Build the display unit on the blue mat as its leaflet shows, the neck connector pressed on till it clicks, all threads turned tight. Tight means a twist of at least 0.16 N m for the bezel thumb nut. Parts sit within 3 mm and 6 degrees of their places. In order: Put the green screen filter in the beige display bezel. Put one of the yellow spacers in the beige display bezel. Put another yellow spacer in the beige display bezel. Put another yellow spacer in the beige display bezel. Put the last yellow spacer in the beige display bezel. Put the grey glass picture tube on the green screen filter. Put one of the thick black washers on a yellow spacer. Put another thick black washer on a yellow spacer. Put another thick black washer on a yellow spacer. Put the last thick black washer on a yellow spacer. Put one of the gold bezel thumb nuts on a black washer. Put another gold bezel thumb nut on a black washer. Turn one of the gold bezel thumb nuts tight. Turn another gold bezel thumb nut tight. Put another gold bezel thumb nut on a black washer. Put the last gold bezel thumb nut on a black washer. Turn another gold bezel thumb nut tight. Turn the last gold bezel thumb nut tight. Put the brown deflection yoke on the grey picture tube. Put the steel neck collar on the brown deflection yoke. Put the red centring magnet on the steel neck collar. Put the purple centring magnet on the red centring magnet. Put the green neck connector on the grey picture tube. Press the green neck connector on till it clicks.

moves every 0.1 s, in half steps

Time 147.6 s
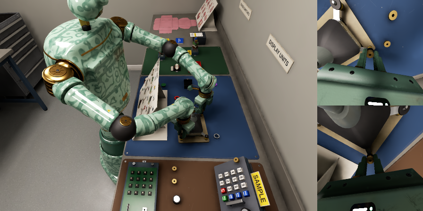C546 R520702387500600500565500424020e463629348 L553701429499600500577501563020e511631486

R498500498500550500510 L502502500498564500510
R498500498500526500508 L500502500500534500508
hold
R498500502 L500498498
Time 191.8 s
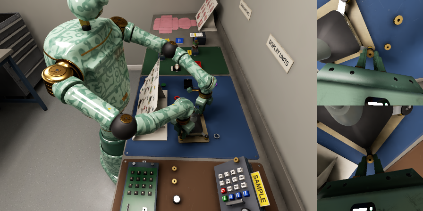C546 R520703387499600499574500432020e464627348 L553702429499600500558501581020e511632486

hold
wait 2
L498498500500502500500
L500498500500514498500
L500498500500526498500
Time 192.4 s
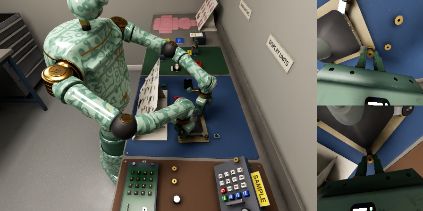C546 R520703387499600499574500433020e464627348 L553702429500600499560501580020e511632486

R498498500500500500500 L498498500500494500500
hold
hold
hold
hold
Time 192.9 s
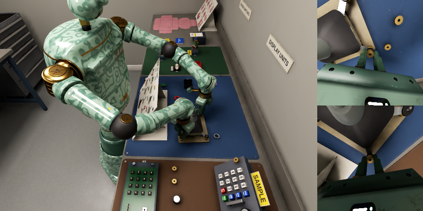C546 R520703387499600499574500433020e464626348 L553702429500600499558501581020e511632486

R500498500500500500510 L500500500500500500510
hold
hold
L498498500
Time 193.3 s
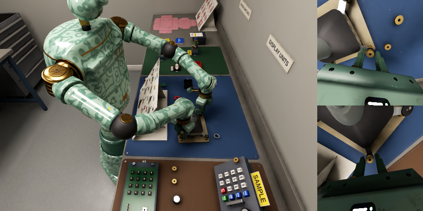C546 R520703387499600499574500433030e464626348 L554702429500600499558501581030e510632486

R498496502 L498494502
R498482502 L500476504
R500466500500498500500 L501462506500498500500
R502456500500488500500 L505464516500486500500
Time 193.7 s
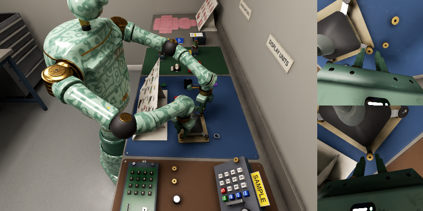C546 R520698387499600499576500435030e464624347 L554697430500600499556501583030e512630488

R504450500500480500500 L508472527500472500503
R510450501500476500500 L513484535500466500500
R514456501500476500500 L513498539500464500500
R518466500500480500500 L511512537500464500500
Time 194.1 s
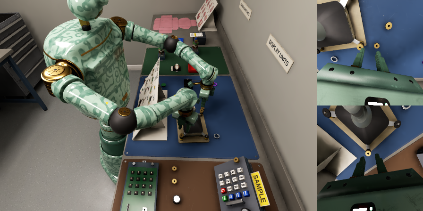C546 R523688387500600499586500449030e465617347 L557695438500600499533501594033e513628495

R516476501502486500500 L511522533500464500500
R514482501500492500500 L508528525500466500500
R512490501500496500500 L505532516500468500500
R506494499 L501530510500474500500
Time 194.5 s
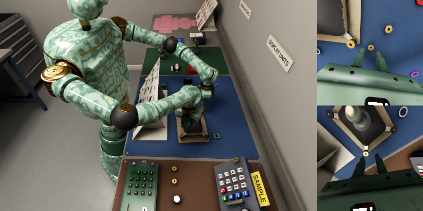C546 R526685387499600500589501454030e467615349 L558701443500600499508501600033e513631498

L500526504500480500500
L500522502
L500520502
L500510502500500498500
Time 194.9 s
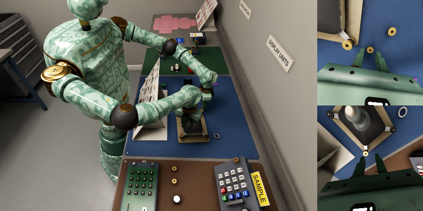C546 R526685387500600500589500454030e467615348 L558706443500600499502501600033e512633496

hold
hold
hold
hold
Le504490500
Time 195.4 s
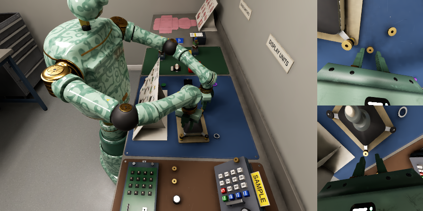C546 R526685387500600500589500454030e467615348 L559706443500600499502501600033e512633497

L498498500e508480499
Le510472497
L498500500500500502500e508470495
Le507472491
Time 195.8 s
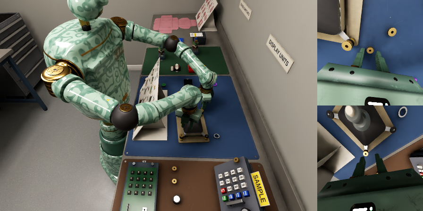C546 R526685387500600500589500454030e467615348 L559706443500600499502501600033e514628496

L498500500e505472492
Le505476494
hold
hold
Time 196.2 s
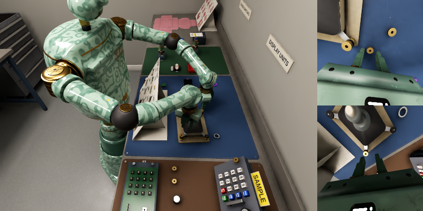C546 R526685387500600500589500454030e467615348 L559706443500600499502501600033e515624495

hold
hold
L498514500
L500528500500498500500
L500528500
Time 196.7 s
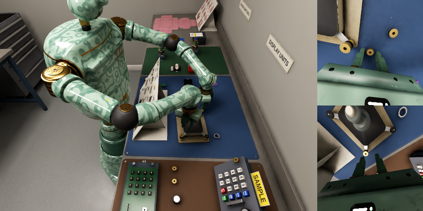C546 R526685387500600500589500454030e467615348 L559709443500600499501501600033e514626493

L500518500
L500508500
hold
hold
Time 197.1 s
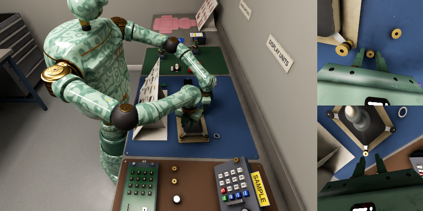C546 R526685387500600500589500454030e467615348 L559712443500600499501501600033e513628492

L498498500500500500482
hold
hold
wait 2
L500500500500500500491
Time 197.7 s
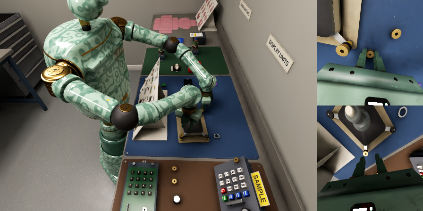C546 R526685387500600500589500454030e467615348 L559712443500600499501501600021e513628492

hold
hold
R495490512500498500500 L498484500
R490482523500494500500 L498468500
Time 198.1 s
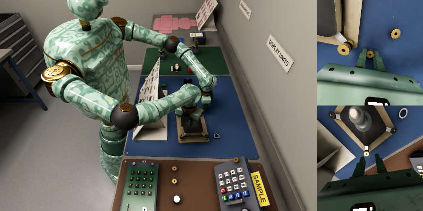C546 R525684388500600500589500454030e467615349 L559711443500600499501501600021e513627493

R482486541500486500500 L500460502
R475496554500478500500 L500460502
R475504558500474500500 L500468500e505476507
R475508556500476500500 L498480500e504482502
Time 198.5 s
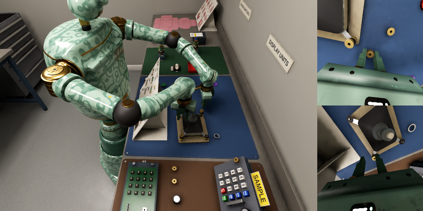C546 R521683399500600500595500468030e469614351 L559703443500600499501501600021e515622495

R477510550500480500500
R483508539500486500500
R490504527500492500500
R493502515
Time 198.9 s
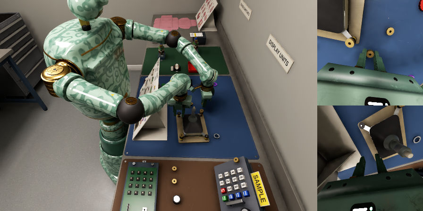C546 R518685408500600500598500479030e471615355 L559702443500600499501501600021e515621495

R495502508
hold
hold
hold
B500499503
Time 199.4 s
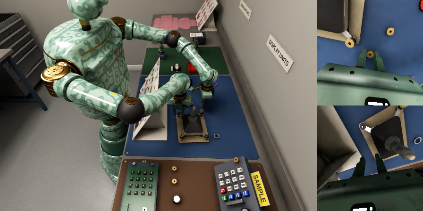C546 R517685408500600500598500479030e471615356 L559702443500600499501501600021e515621495

B500497513
B500494528
B500491542
L500498502 B500488554
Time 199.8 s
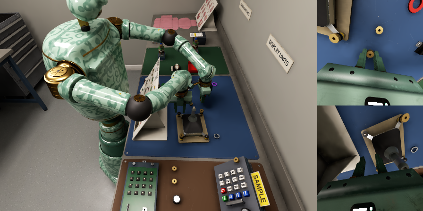C546 R520685416500600500599500489030e477615358 L558702455500600499491501600021e511621501

B500486562
B500485568
B500485571
B501485571
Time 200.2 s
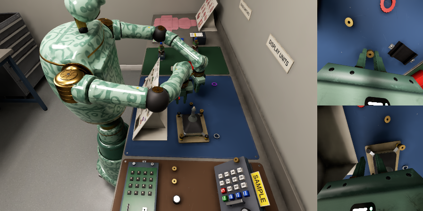C546 R522685431500600500600500507030e493615368 L553702476500600499473501596021e496621515

B501485568
B500486561
R498498499 B500489551
B500491541
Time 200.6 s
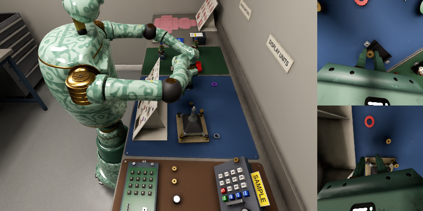C546 R522685447500600500597500526030e505615379 L544702497500600499455501589021e481621524

B500494527
B500497513
hold
hold
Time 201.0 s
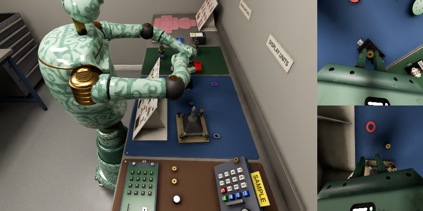C546 R522685451500600500595500531030e508615383 L541702502500600499451501587021e477621526

R510492502500496500500 B500500500
R524488507500492500500
R539504510500482500500
R550528513500474500503
